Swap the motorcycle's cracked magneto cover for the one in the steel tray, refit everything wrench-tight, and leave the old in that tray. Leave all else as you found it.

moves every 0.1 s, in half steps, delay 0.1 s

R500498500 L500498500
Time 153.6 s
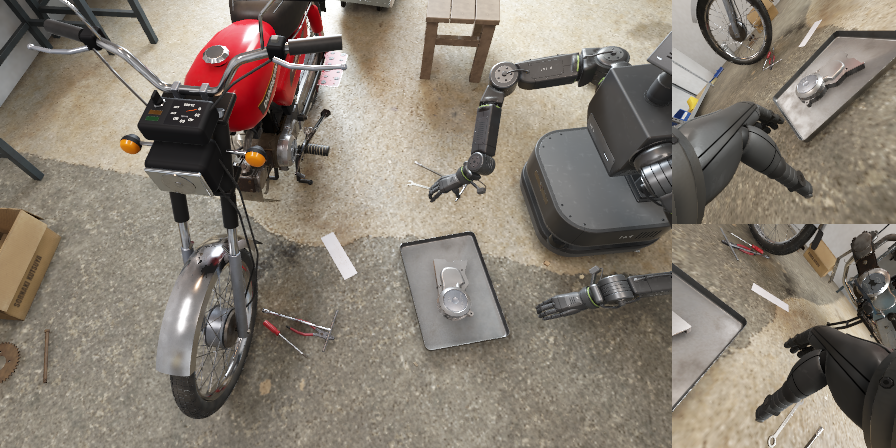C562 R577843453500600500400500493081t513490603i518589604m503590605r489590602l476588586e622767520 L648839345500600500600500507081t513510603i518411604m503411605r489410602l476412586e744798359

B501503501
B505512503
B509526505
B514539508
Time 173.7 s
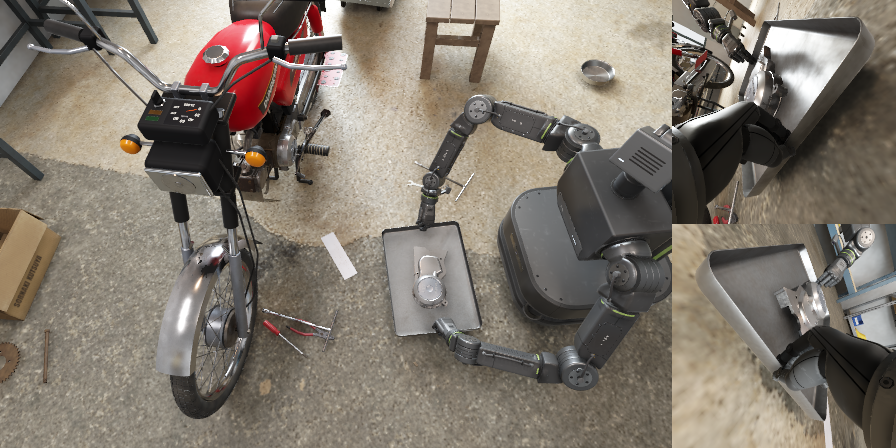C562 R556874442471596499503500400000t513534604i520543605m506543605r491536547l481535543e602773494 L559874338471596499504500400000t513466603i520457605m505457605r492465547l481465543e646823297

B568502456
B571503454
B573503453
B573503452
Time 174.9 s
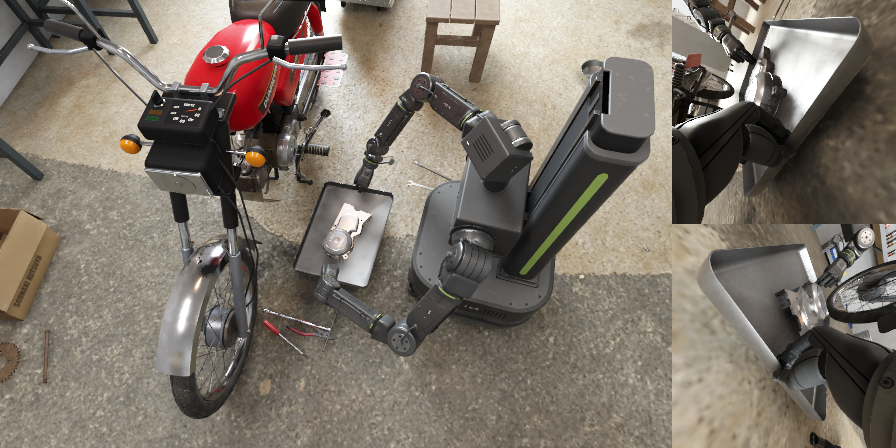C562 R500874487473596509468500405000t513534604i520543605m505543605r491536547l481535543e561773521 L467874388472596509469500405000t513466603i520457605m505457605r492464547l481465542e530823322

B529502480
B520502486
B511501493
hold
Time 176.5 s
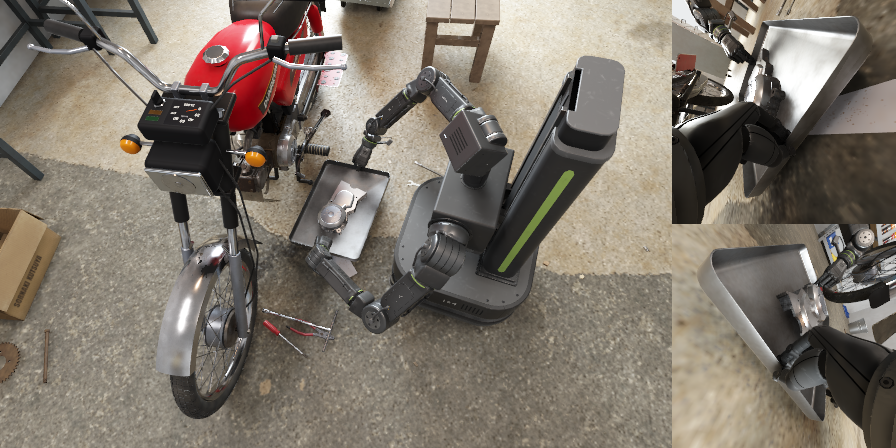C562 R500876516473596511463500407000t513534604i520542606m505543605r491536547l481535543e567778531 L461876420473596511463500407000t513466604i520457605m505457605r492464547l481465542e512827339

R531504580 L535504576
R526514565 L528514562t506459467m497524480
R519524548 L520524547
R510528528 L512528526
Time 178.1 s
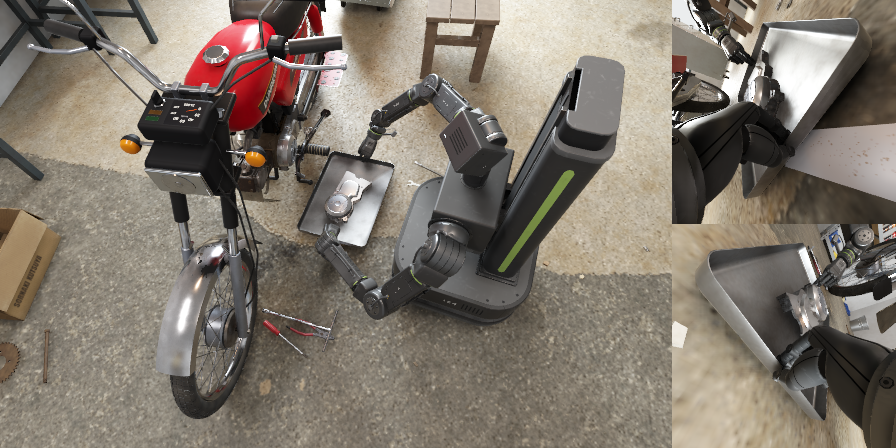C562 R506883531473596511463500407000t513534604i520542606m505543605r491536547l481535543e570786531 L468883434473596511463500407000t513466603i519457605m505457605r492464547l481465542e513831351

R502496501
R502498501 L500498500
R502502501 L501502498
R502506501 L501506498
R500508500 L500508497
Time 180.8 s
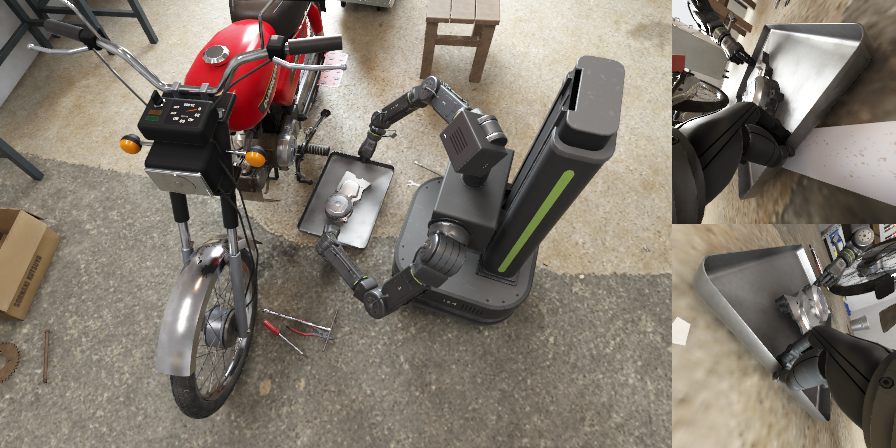C562 R505885531472596511463500407000t512533604i520542605m505543605r491536547l481535543e570788530 L468885435473596511463500407000t512466603i519457605m505457605r492464547l481465542e514831352

Rt500499500i500501500m500501500 Lt500501500i501498500m501499500
Rt500499499i500502499m500502499 Lt500501499i500498499m500499499
Rt500499499i501505500m500502499 Lt500502499i500498499m500498499
Rt500493500i501512499m499509500r500500502l500499503 Lt500508500i500492500m500491499r500501503l500501503
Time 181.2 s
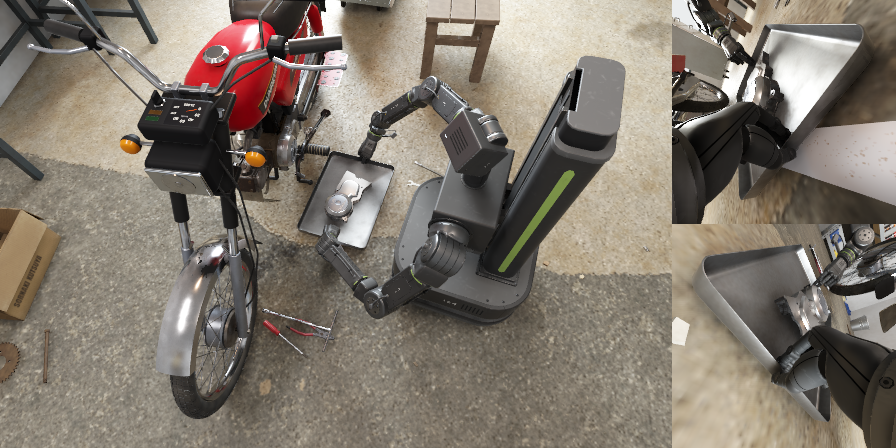C562 R505885531472595511463500407002t512530604i520543606m506545605r491536547l481535543e570788530 L468885435473595511463500407002t513469604i519454605m505454605r492464547l481465542e514831352

Rt500487500i500516497m500513500r500499503 Lt500513501i500486501m500485500
Ri500519498m500513500r500498506l501498505 Lr500502506l501502505
Rt500493500i499510499m500508500l501500503 Ll501501502
Ri500503501r500500503l500500502 Lr500500503
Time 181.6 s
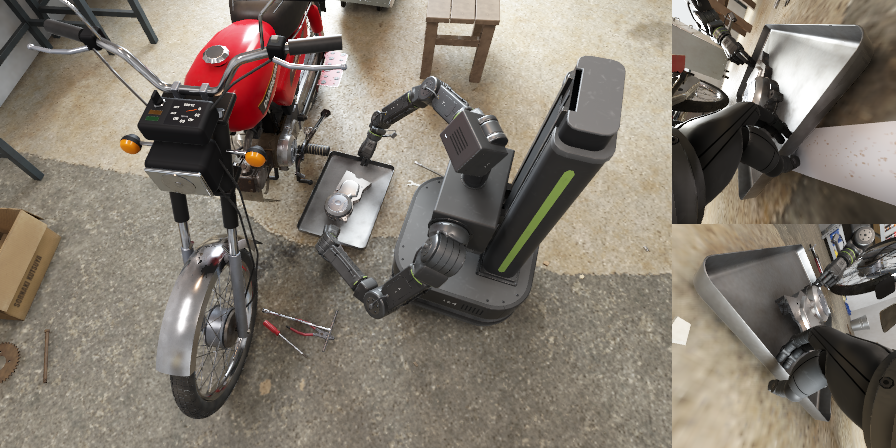C562 R506885531473596511463500407028t512519604i520561604m505558605r491534551l482533547e570788530 L468885435473595511463500407027t512481604i519441606m505441605r492466551l482467547e514831352

Rr500500502l500500501 Li501499500r500500502l500500501
Rl500500501 Ll500501502
Rr500500502 Lr500500502
Rl500500501 Ll500500501
Lr500500501l500500501
hold
Rl501500501 Ll500500501
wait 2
R500478500500498500500l500499500 L501480498
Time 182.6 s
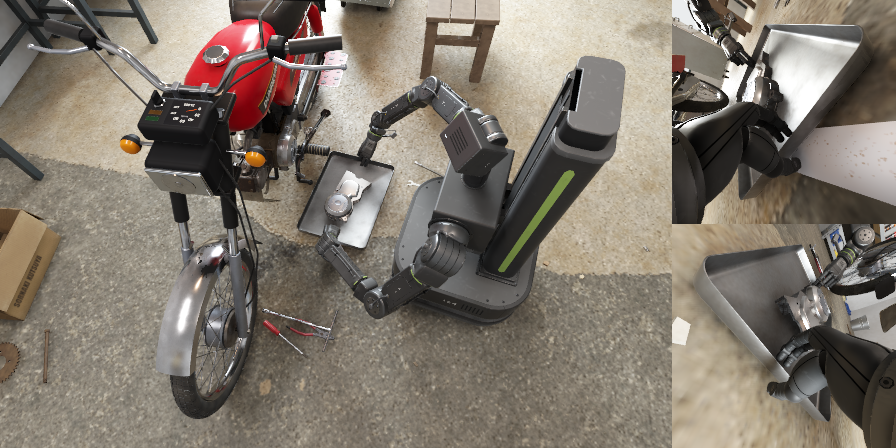C562 R505885531473596511463500407031t512517604i520561605m505560605r491534555l482533550e570788530 L468885435473595511463500407030t512482605i520440606m505439605r492466555l482468550e514831352

R502456501 L500458497500498500500
R502428501 L498428499
R502410501 L500410500
R500398500e543440521 L500400500
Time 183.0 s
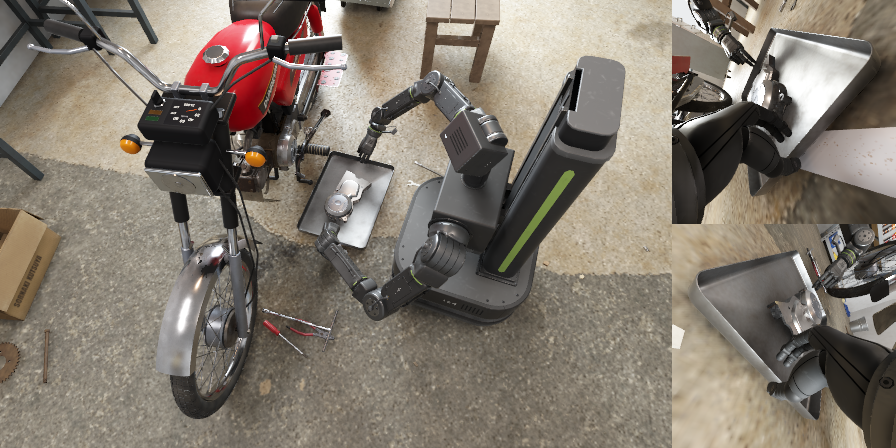C562 R506877531472596511463500407031t512517604i520561605m505560605r491534555l482533550e572784532 L468877434472595511464500407030t512482605i520440606m505439605r492466555l482468550e513831350

R500396500e545448518 L500398500
R500410500e542462513 L500412500
R498430499 L500430500
R501458498 L500460500
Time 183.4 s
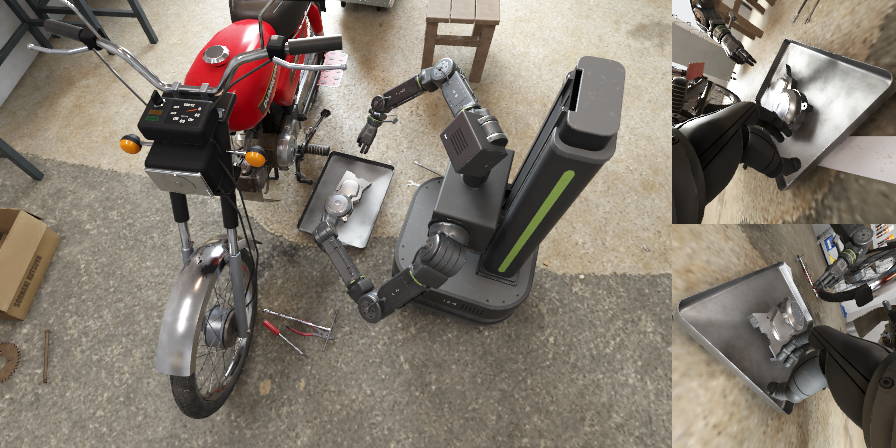C562 R506861531472595511463500407031t512517604i520561605m505560605r491534555l482532550e579774535 L468861434472595511464500407030t512482605i520440606m505439605r492466555l482468550e509828348

L500480500
hold
R500498500
hold
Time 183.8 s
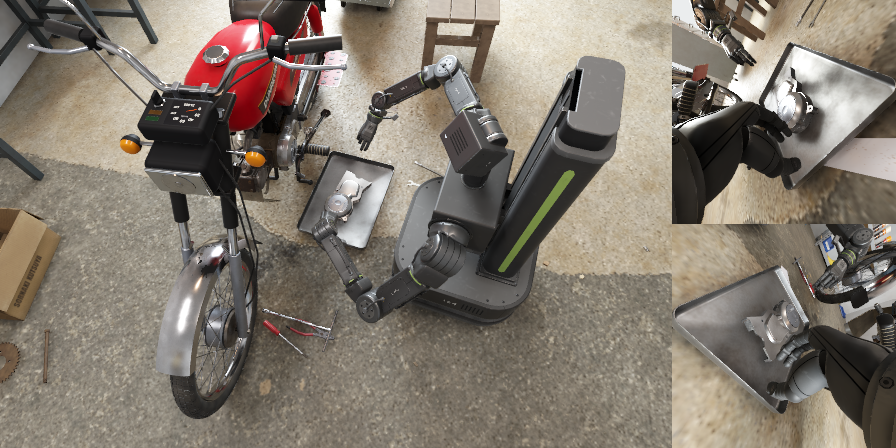C562 R506858531472596511463500407031t512517604i520561605m505560605r491534555l482532550e582772536 L468858434472596511464500407030t512482605i520440606m505439605r492466555l482468550e508827348

hold
Ri499501501
Rt500494501i498508502m499493497
Rt500484501i496518501m499480481
Rt500476500i495524499m500479468
Rt501478498i495520497m501486467
Ri496511497m501495479
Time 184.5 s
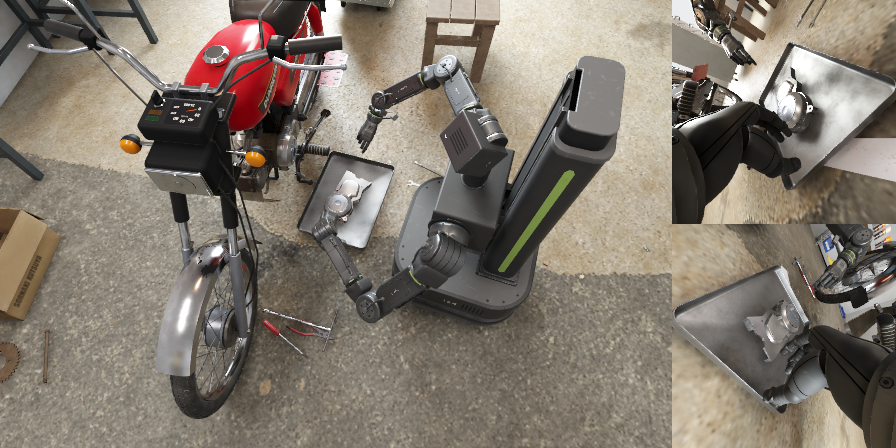C562 R506858531472596511464500407044t512503606i517578607m504541587r491534555l482532550e582772536 L468858434473596511464500407030t512482605i520440606m505439605r492466555l482468550e508827348

Rm500499488
Rm500499495
Rm500500497
hold
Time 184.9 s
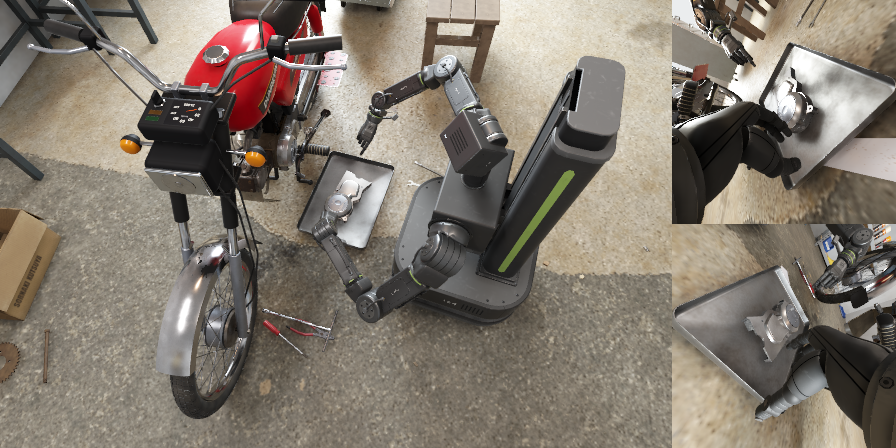C562 R506858531472596511464500407060t513490603i513589604m505537564r491534555l482532550e582772536 L468858434473596511464500407030t512482605i520440606m505439605r492466555l482468550e508827348

Lt501499500i500499500
Lt518491500i500491500m500494502r500501502
Lt537474491i502466495m500477504r499499519l500500508
Lt542458477i502451485m499451495r496471543l496489529
Lt526448465i501456480m498442480r494426534l487455535
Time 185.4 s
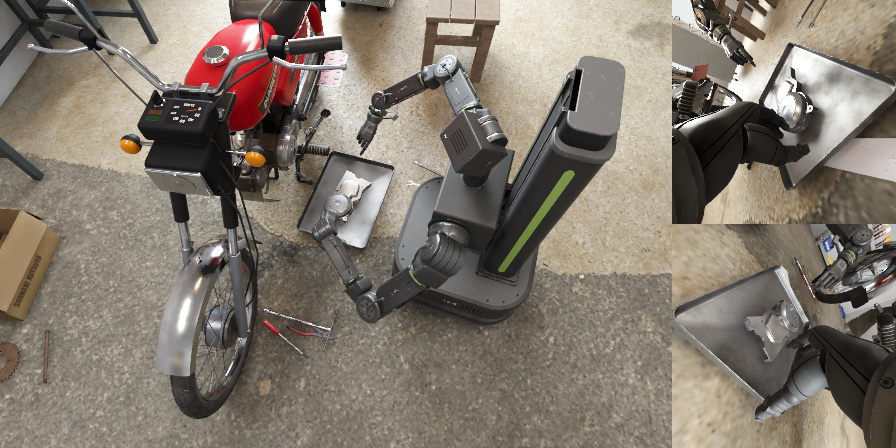C562 R506858531472596511464500407061t513490603i513589604m505537563r491534555l482532550e582772536 L468858434472596511464500407034t539468602i521418605m505425609r492467567l482468555e508827348

Lt503453464i500472480m498461482r494418509l483434516
Lt488469477i500487488l485444496
Lt489486491i500497497m500493494r499476484l495472488
Lt493496500i499510507m500501500r500493494l500490491
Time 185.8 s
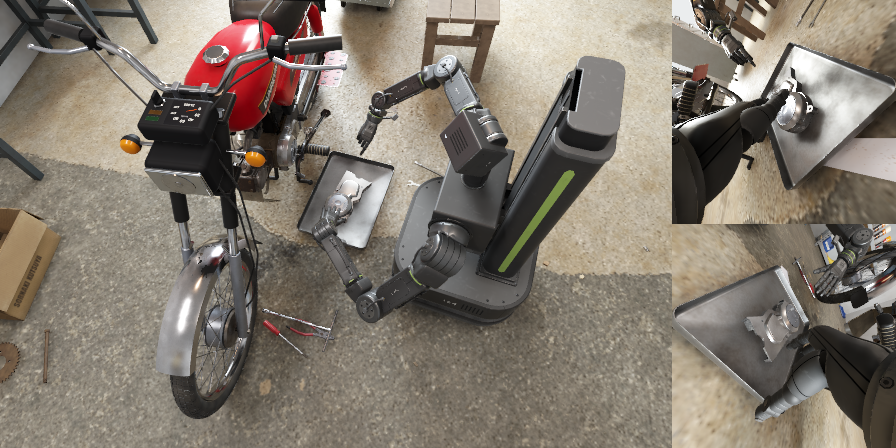C562 R506858531472596511464500407061t513490603i513589604m505537563r491534555l482532550e582772536 L468858434473596511464500407026t555418564i522382584m504377591r485388590l466408582e508827348

Lt500501501i498530513m500519509r501508505l502500500
Lt504504503i498543506m500541510r503531512l504516507
Lt503503502i498537498m500545503r503545506l506532507
Lt503504502i499522493m500534495r503540497l506535500
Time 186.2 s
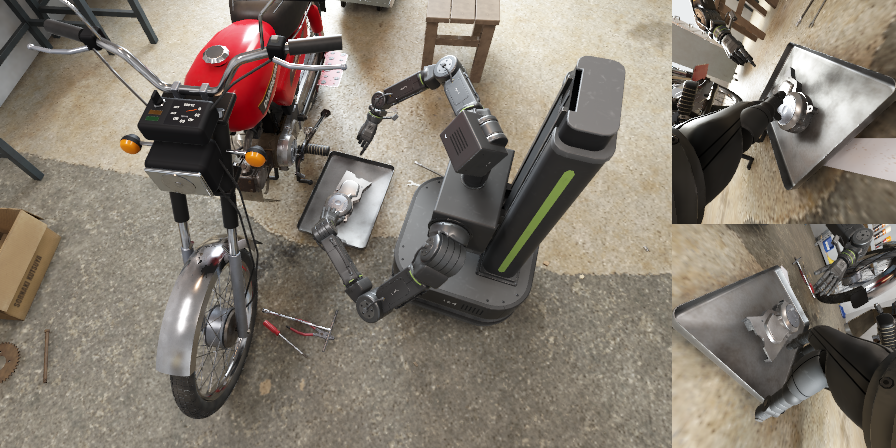C562 R506858531472596511464500407061t513490603i513589604m505537563r491534555l482532550e582772536 L468858434473596511464500407000t551416565i520418595m504405600r487402595l468410581e508827348

Lt503503501r501522494l504524496
Li500503498m500506497
Lt502501501r500503498l501505497
hold
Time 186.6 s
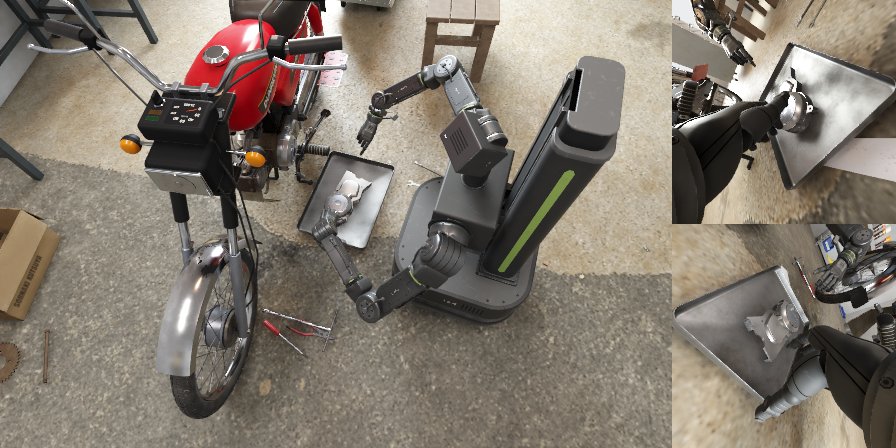C562 R506858531472596511464500407061t513490603i513589604m505537563r491534555l482532550e582772536 L468858434473596511464500407000t554419567i519432588m504429594r489433590l473441579e508827348

Ll500501498
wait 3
R498496496t500502501i500498501
R489490477499504507500t500509500i500490498 L496496499505494497500
R477484451495508514500t500513496i500483491 L493492499508488494500
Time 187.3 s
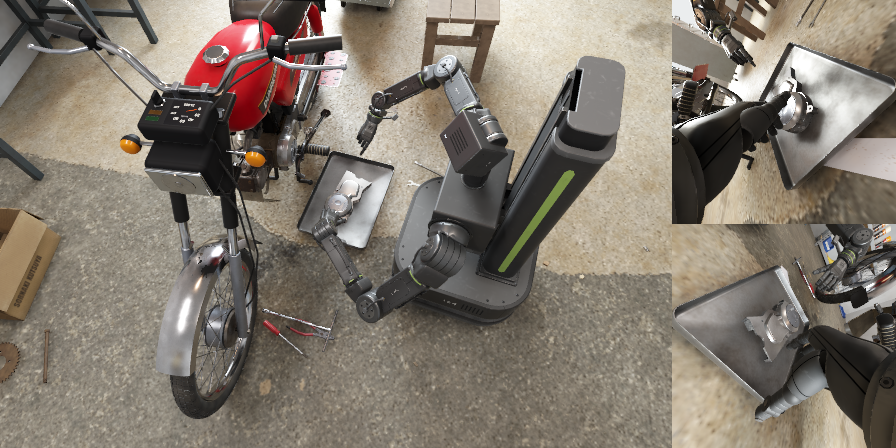C562 R506858531472596511464500407061t513490603i513589604m505537563r491534555l482532550e582772536 L468858434473596511464500407000t554419567i519432588m504429594r489434589l474442576e508827348

R465478422492514525500t500512494i500486488 L489488498515480489500
R456474398489518533500t500507494i500490489 L487484497519474487500
R451470386488522535500i501490495 L486484495522470484500
R451468380487526533500i501489498 L484482497522468484500
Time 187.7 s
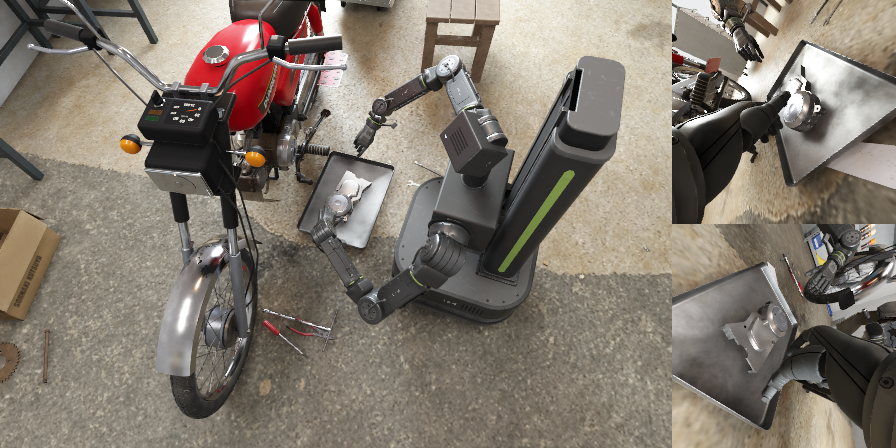C562 R501855523465593510459494409034t515508603i513571595m505537563r491534555l482532550e584772536 L466857434475596514471507405000t554419567i519432588m504429594r489434589l474442576e509828347

R449468376485532529500t499495490i501495500 L484482497522468484500
R449472376486536525500t499500488i501496500 L484482497524468484500
R450482381486540517500t500508491 L486484495524468484500
R450492390483542507500t500511495 L484484497524468484500
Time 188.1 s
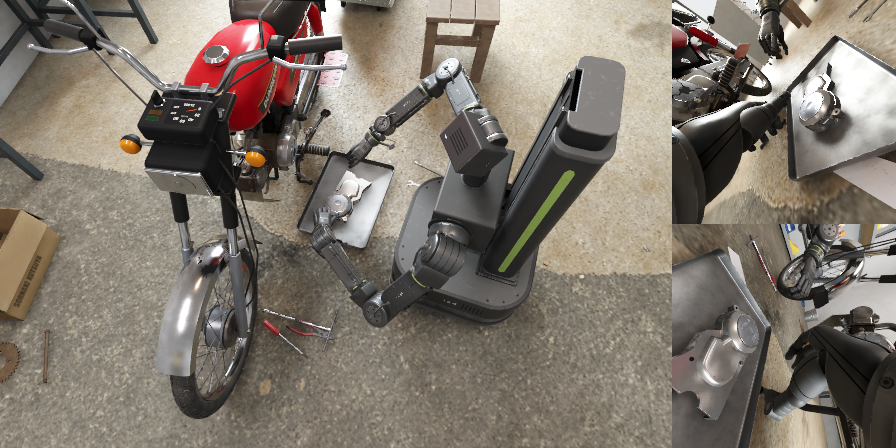C562 R491850500449585511446477419031t513506596i514561592m505537563r491534555l482532550e583775535 L464853434482595524493523403000t554419567i519432588m504429594r489434589l473442576e513830345

R451504401483540493500t501510497i500499500 L484484497522468484500
R453514414483536483500t500503499 L484484497522468484500
R458524429484528473500t500506498i501492497m500500498r500500499l501500499 L486484495522468484500
R464530441483522464500t500498500i499500500m500500499r501500500l501500500 L486484495524468484500
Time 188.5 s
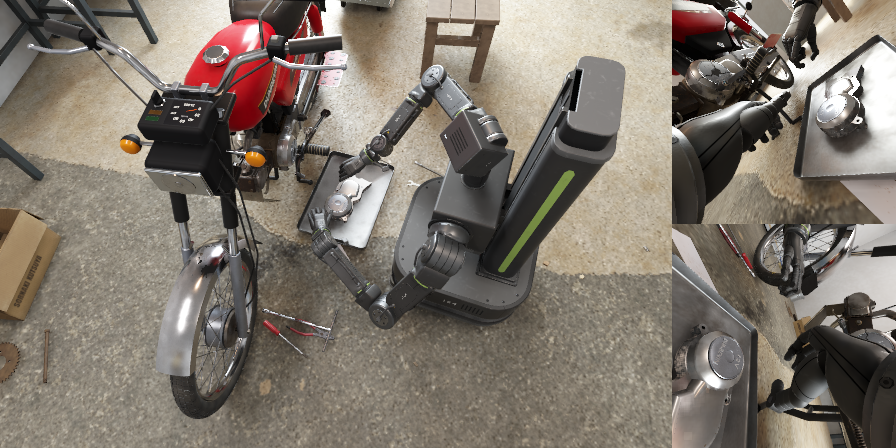C562 R483850483453587514428471437019t514517591i514559592m505537563r491534555l482532550e569779532 L461851434485593533514535407000t554419567i519432588m504429594r489434589l473442576e518832345

R470532450485514460500t501503500i500501500 L484482497524468484500
R476530452486506456500m500500501r500500501l500500501 L484484497523468486500
R483524456486500456500 L486484498522468484500
R489518458484496457500 L487484497520470486500
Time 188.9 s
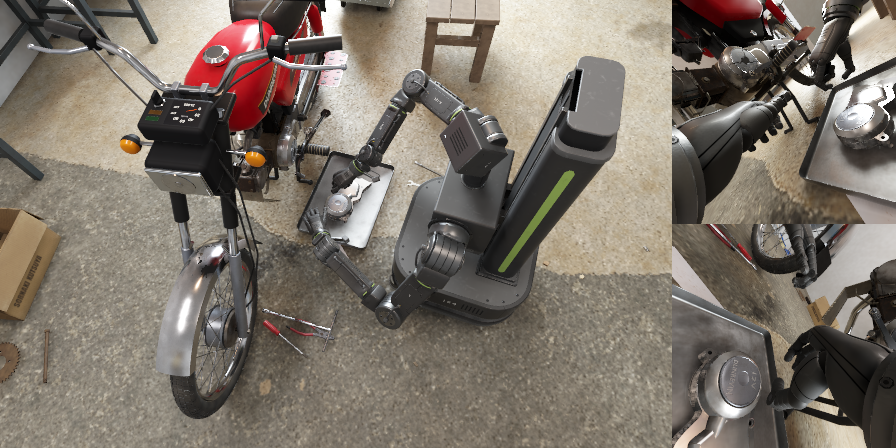C562 R478856473475596509417483447016t514519590i514558591m505537562r492534555l482532550e552775525 L458848434487589543534545417000t554419567i519432588m504429594r489434589l473442576e523835346

R492514467486494464500 L490486496519474487500e522508506
R494508473490494472500 L491488498515480492500e513504498
L494492498510488495500e505500494
R498500493
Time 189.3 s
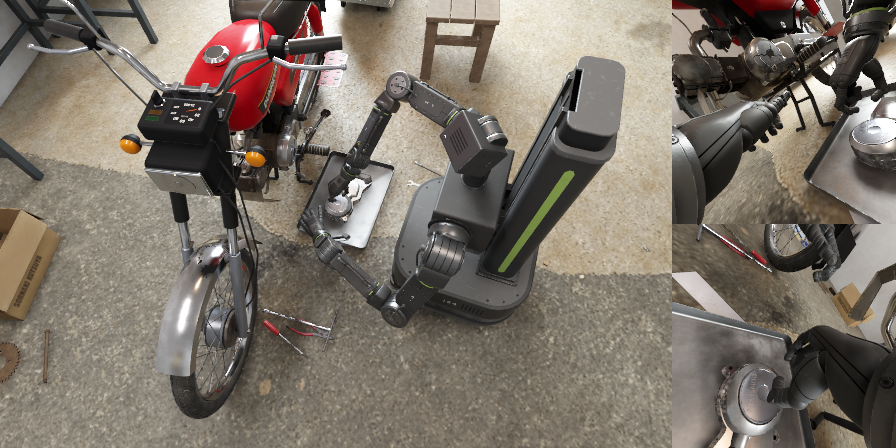C562 R477859467496600501417497445015t514520590i514558591m505537562r492534556l482532550e538764515 L456845433486585551550550430000t554419567i519432588m504429594r489434589l473442576e527837347

R498500499500500497500
R500500500
hold
hold
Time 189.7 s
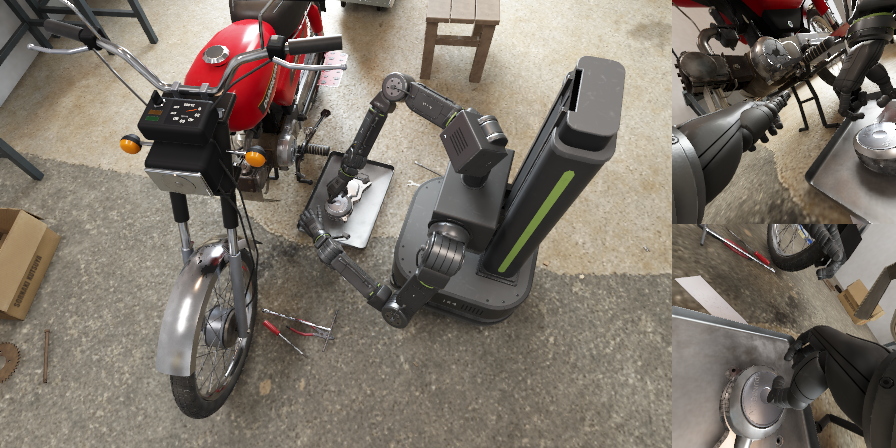C562 R477860466500600500417500444015t514520590i514558591m505537562r492534556l482532550e535761512 L456845433486584552552551432000t554419567i519432588m504429594r489434589l473442576e527837347

L502500501e495496496
Le488492484
hold
hold
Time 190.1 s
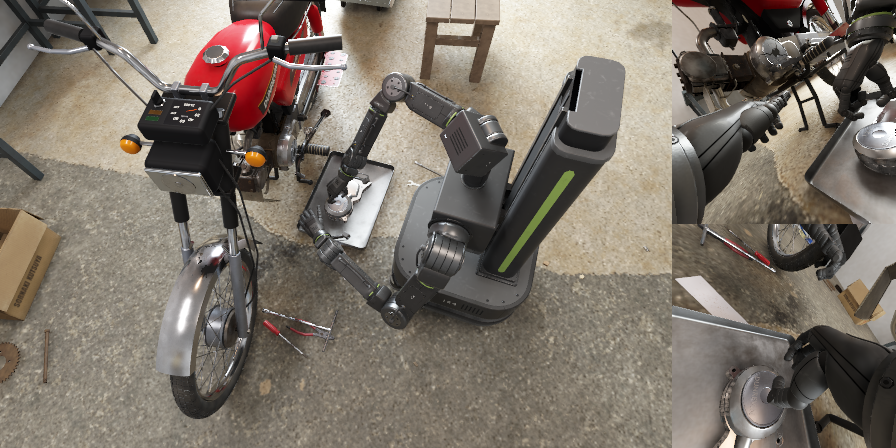C562 R477860466500600500417500444015t514520590i514558591m505537562r492534556l482532550e535761512 L456845433486584552552551432000t554419567i519432588m504429594r489434589l473442576e527837346

hold
hold
L500498500 B500501503
B500504513
B501508526
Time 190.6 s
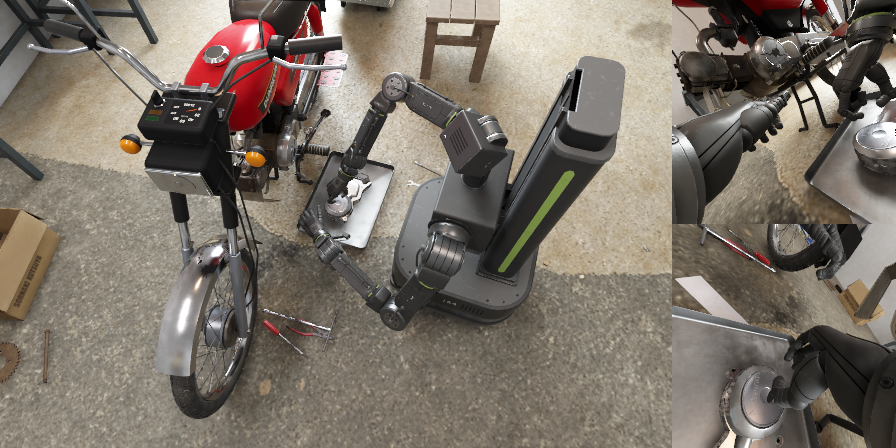C562 R477860466500600500417500444015t514520590i514558591m505537562r492534556l482532550e535761511 L456845433486584552552551432000t554419567i519432588m504429594r489434589l473442576e526836344

B501512539
B501515550
B501518561
B501520569
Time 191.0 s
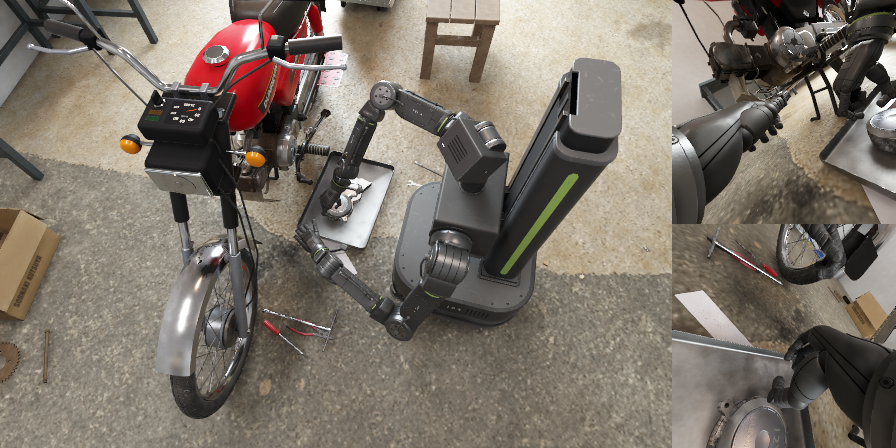C562 R469860450500600500423500436015t514520590i514558591m505537562r492534556l482532550e522761501 L452845416480584550559551437000t554419567i519432588m504429594r489434589l473442576e530836334

B501522575
B500523579
B500524581
B501524580
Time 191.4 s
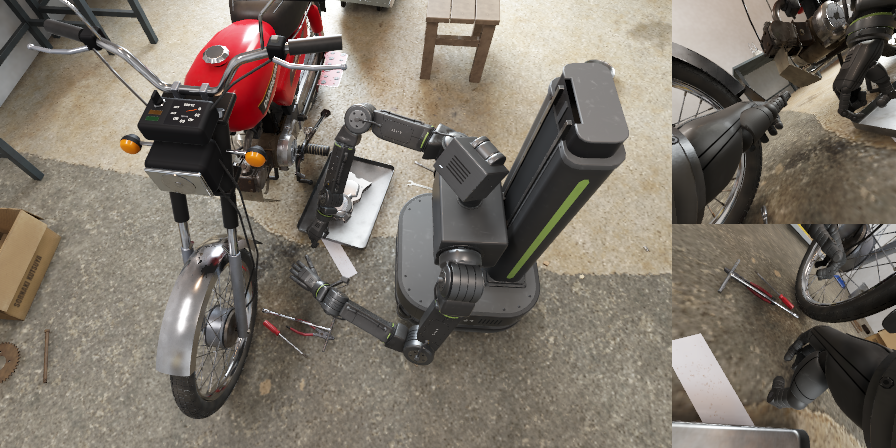C562 R459860416500600500438500421015t514520590i514558591m505537562r492534556l482532550e500761477 L449845379470584545571551451000t554419567i519432588m504429594r489434589l473442576e543836316

B501523576
B501521571
B500519563
B501516554
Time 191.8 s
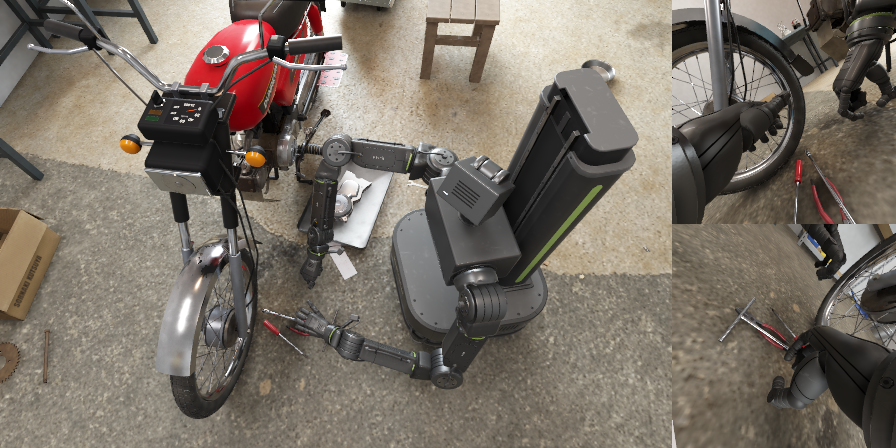C562 R456860378500600500457500410015t514520590i514558591m505537562r492534556l482532550e483761447 L455845340461584538580551468000t554419567i519432588m504429594r489434589l473442576e560836299

B501513543
B501509531
B500505518
hold
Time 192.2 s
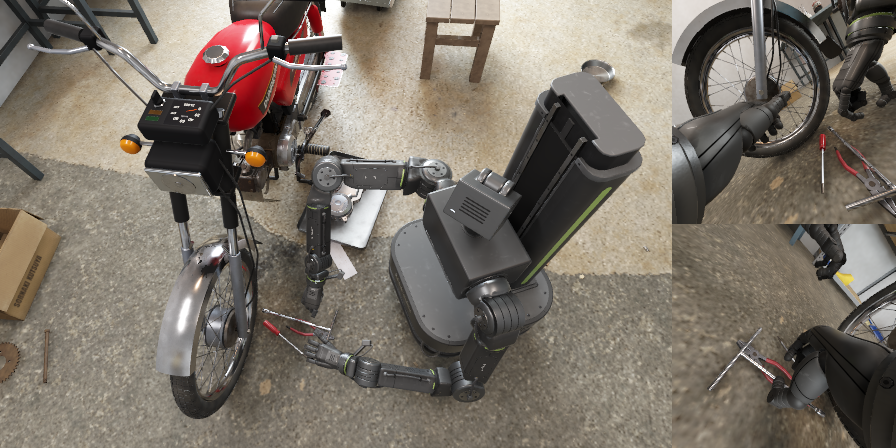C562 R459860356500600500469500405015t514520590i514558591m505537562r492534556l482532550e476761428 L462845318457584532583551479000t554419567i519432588m504429594r489434589l473442576e572836291

hold
hold
hold
R488522495t500502500i500498500
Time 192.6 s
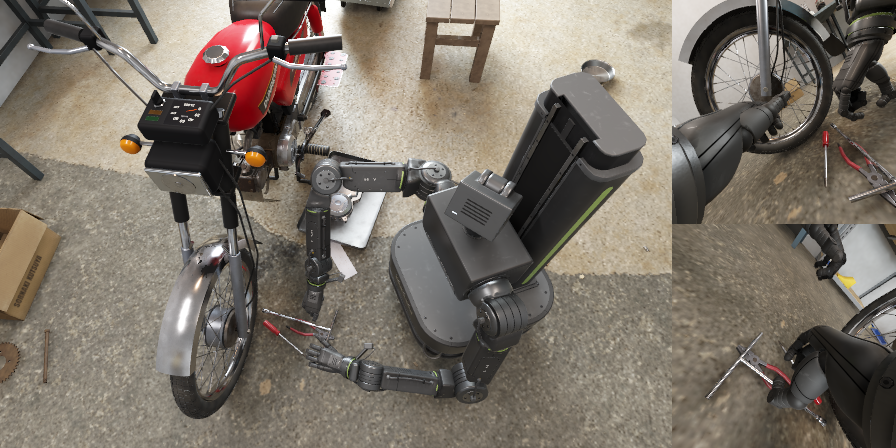C562 R459860354500600500470500405015t514520590i514558591m505537562r492534556l482532550e476761426 L463845316456584532583551479000t554419567i519432588m504429594r489434589l473442576e573836290

R475546489t500503499i500497499r500500499
R458578482t501513495i502488495m500500498r500500498l500501498
R449596476t500502500i500498500m500499500r500500499l500501500
R453600478t501510497i502490497m500500499r500500499l500500499
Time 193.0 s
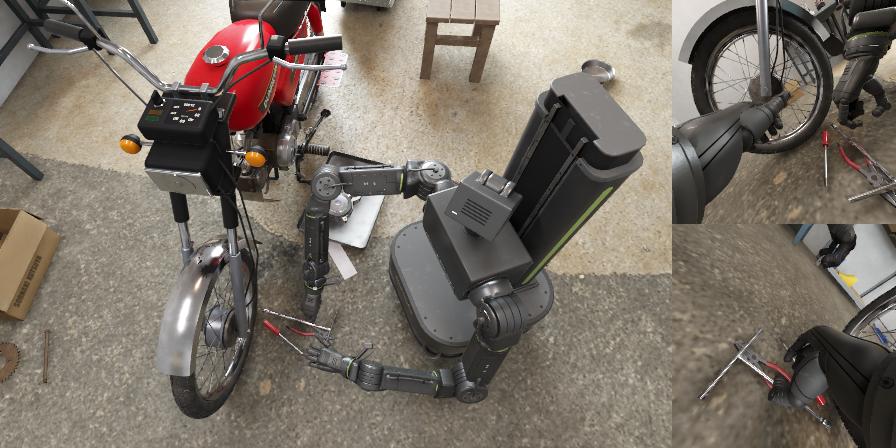C562 R456866353500600500470500405009t514525589i515554590m505537562r492534555l482533550e475766422 L463845316456584532583551479000t554419567i519432588m504429594r489434589l473442576e573836290

R462592483t500495503i499505503m500500501r500500501l500500501
R478570489499502502500
R488546495
R496524499
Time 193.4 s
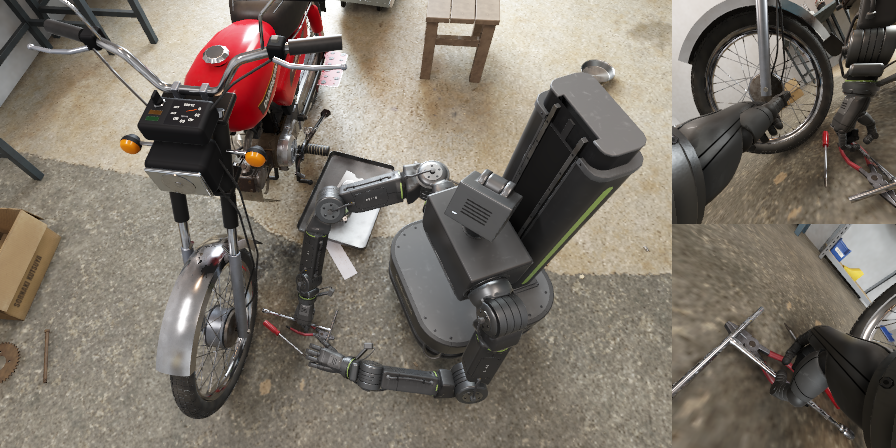C562 R449882350501600500470500405006t515526590i515553591m505537562r492534555l482533550e477779411 L463845316456584532583551479000t554419567i519432588m504429594r489434589l473442576e573836290

hold
hold
hold
hold
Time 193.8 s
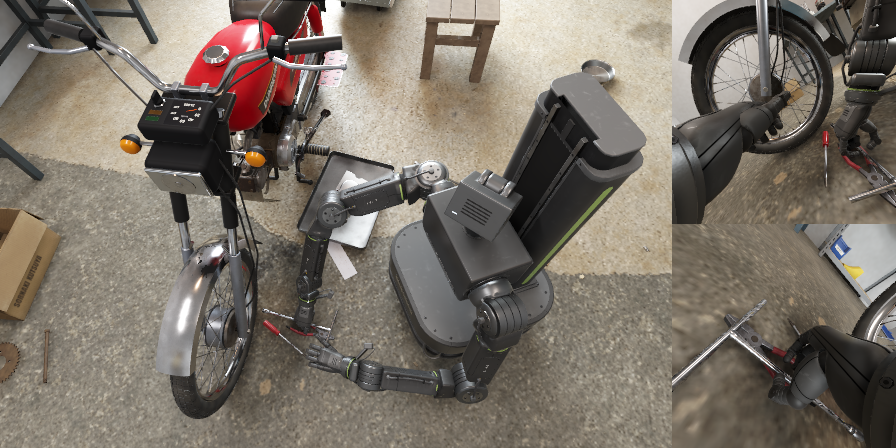C562 R448885349500600500469500405010t515524591i515556592m505537562r492534555l482533550e478783411 L463845316456584532583551479000t554419567i519432588m504429594r489434589l473442576e573836290

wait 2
R500502500
R500506500
R500512500
R502514501
R502514501
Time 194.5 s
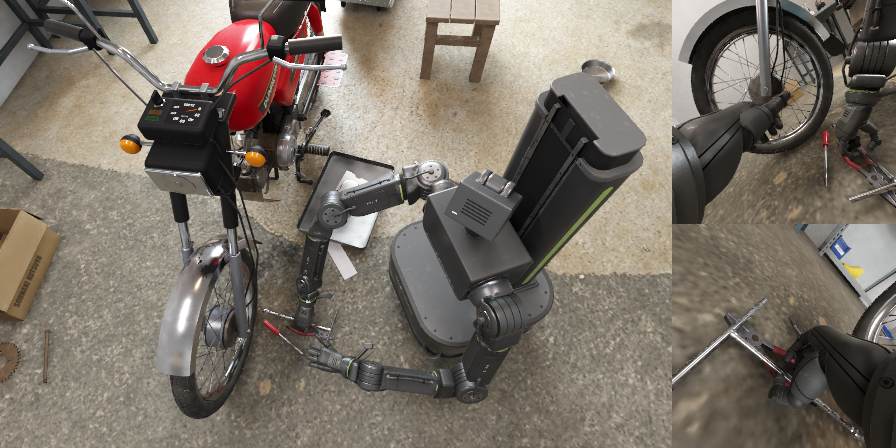C562 R448886349500600500469500405010t515524591i515556592m505537562r492534555l482533550e478784410 L463845316456584532583551479000t554419567i519432588m504429594r489434589l473442576e573836290

R500510500
hold
R500502500
hold
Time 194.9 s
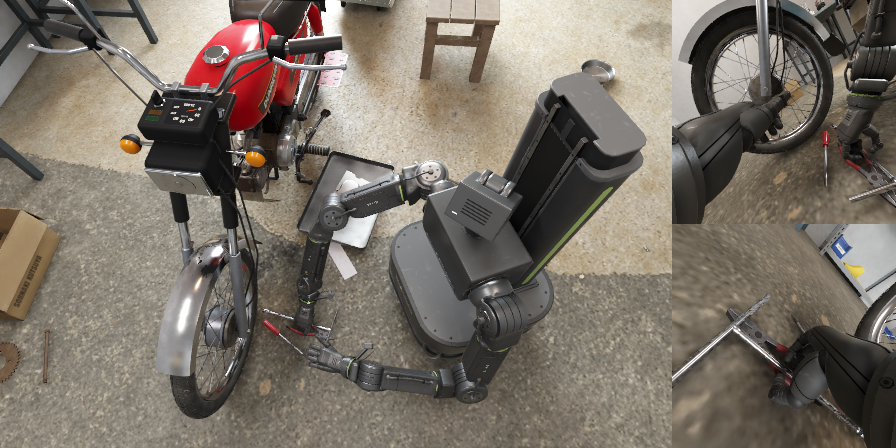C562 R448888349500600500469500405010t515524591i515556592m505537562r492534555l482533550e479786410 L463845316456584532583551479000t554419567i519432588m504429594r489434589l473442576e573836290

hold
hold
hold
R503500500
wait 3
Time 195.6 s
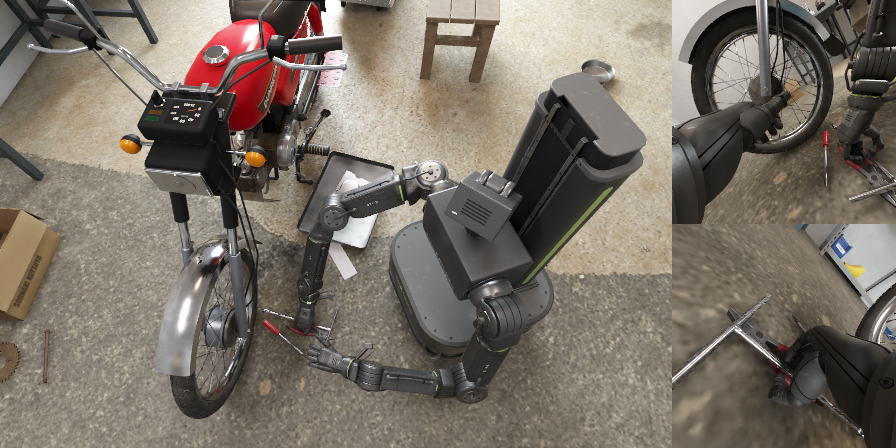C562 R448888349500600500469500405010t515524591i515556592m505537562r492534555l482533550e479786410 L463845316456584532583551479000t554419567i519432588m504429594r489434589l473442576e573836290

Rt500503500i500497500
Rt500505500i501495500
hold
Ri501495500
Ri500495500
Rt500501500i500499500
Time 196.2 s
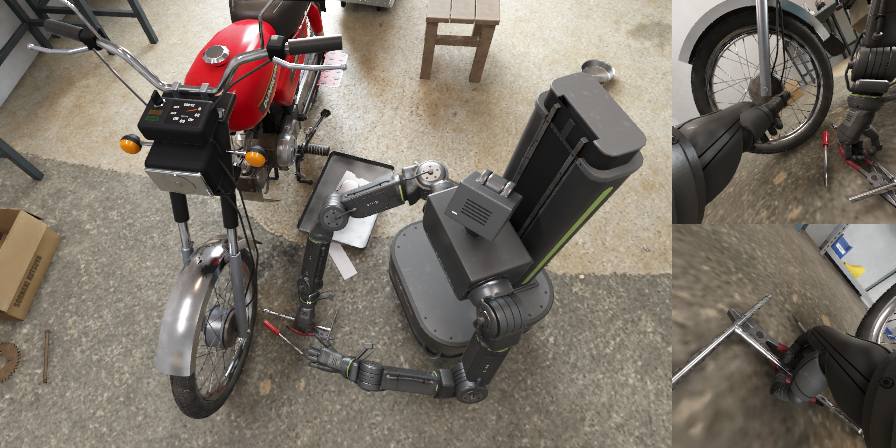C562 R448888349500600500469500405003t515528591i516551592m505537562r492534555l482533550e479786410 L463845316456584532583551479000t554419567i519432588m504429594r489434589l473442576e573836290

Rt500502500
Rt500504500
hold
Rt500500499
